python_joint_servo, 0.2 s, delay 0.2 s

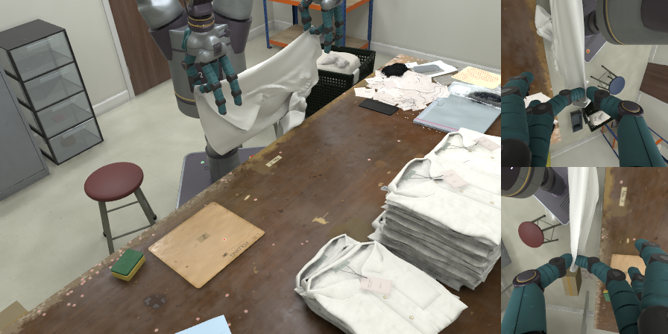R joints -50 43 -28 109 -3 49 -16, 530 43 1112, -11 -11 -99, 70 70 -15, 0, tips 0 -40 230, 37 124 232, 0 -12 226, -37 124 232. L joints 57 -3 -8 139 -22 50 -2, 79 469 1119, -29 -28 -91, -65 -64 41, 0, tips 0 18 230, 37 -124 232, 0 -11 230, -37 -124 232. Torso joints 228. Camera 1999 247 1851, -80 -4 -60, 2 99 -10
right.servo_j([-0.869, 0.754, -0.484, 1.898, -0.047, 0.860, -0.278])
right.gripper.move(0.000)
right.move_thumb(0.000, -0.040, 0.230)
right.move_index(0.037, 0.124, 0.232)
right.move_middle(0.000, -0.012, 0.226)
right.move_ring(-0.037, 0.124, 0.232)
left.servo_j([0.998, -0.053, -0.140, 2.433, -0.387, 0.881, -0.039])
left.gripper.move(0.000)
left.move_thumb(0.000, 0.018, 0.230)
left.move_index(0.037, -0.124, 0.232)
left.move_middle(0.000, -0.011, 0.230)
left.move_ring(-0.037, -0.124, 0.232)
torso.move(0.228)

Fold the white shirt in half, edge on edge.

right.servo_j([-0.869, 0.754, -0.484, 1.897, -0.047, 0.861, -0.279])
right.move_thumb(0.000, -0.024, 0.225)
right.move_middle(0.000, -0.025, 0.219)
left.servo_j([0.998, -0.053, -0.140, 2.432, -0.387, 0.881, -0.039])
left.move_thumb(0.000, 0.000, 0.222)
left.move_middle(0.000, 0.011, 0.220)
